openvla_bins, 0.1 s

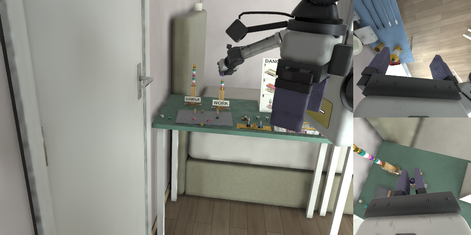R 248 -245 1719, -22 30 93, 96 -8 26, 14. L 167 -11 442, -8 93 35, 57 -25 78, 94. Camera 598, 2 -93 -36

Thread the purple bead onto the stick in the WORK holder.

128 132 129 128 128 128 0 128 128 128 128 128 128 255
